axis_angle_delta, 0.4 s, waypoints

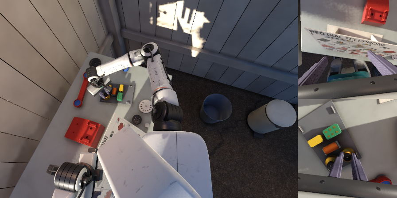R 396 -473 42, 0 0 -100, 66 75 0, 24. L 302 -32 318, 0 0 -100, 0 -100 0, 128. Base. Camera 103 -60 1058, 2 -36 -93, -100 -3 -1

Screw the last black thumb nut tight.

right position: 0.1 0.0 -0.1; rotation: 0.00 0.00 -1.00 48.6; gripper: 1.8
left position: 0.0 0.1 0.0
base: 0.0 0.0 0.0
